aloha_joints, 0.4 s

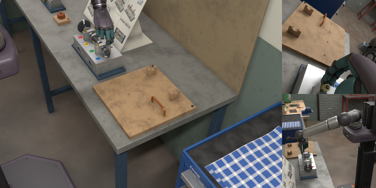R joints -54 78 -64 81 34 67 98, 554 53 117, 0 1 -100, -22 -97 -1, 20, tips 15 29 124, 24 64 125, 6 64 125, -10 40 66, -21 39 59. Torso joints 853. Base. Camera -13 -1066 971, 41 60 -69, 84 -53 3
[-0.943, 1.366, -1.124, 1.416, 0.590, 1.172, 1.703, 0.20, 0.015, 0.029, 0.124, 0.024, 0.064, 0.125, 0.006, 0.064, 0.125, -0.010, 0.040, 0.066, -0.021, 0.039, 0.059, 0.853, 0.000, 0.000, 0.000]

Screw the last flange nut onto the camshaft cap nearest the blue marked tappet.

[-0.913, 1.025, -0.820, 1.866, 0.437, 0.183, 0.791, 0.21, 0.015, 0.029, 0.124, 0.024, 0.064, 0.126, 0.007, 0.064, 0.125, -0.010, 0.040, 0.065, -0.021, 0.039, 0.059, 0.853, 0.000, 0.000, 0.000]
